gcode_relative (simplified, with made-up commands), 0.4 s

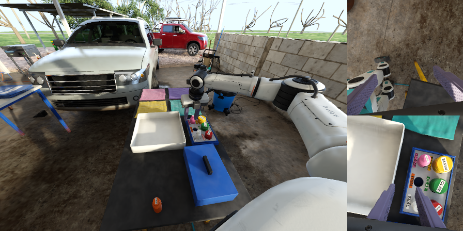R 567 -384 149, 21 -8 -97, -33 -94 1, 46. L 320 320 338, 0 0 -100, 100 0 0, 128. Base. Head -29 37. Camera 146 -42 573, 70 -38 -61, -48 -88 0

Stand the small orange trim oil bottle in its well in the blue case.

T1 G91 G1 X-52.1 Y61.6 Z-0.7 A0.7 B2.4 C2.9 S46.5
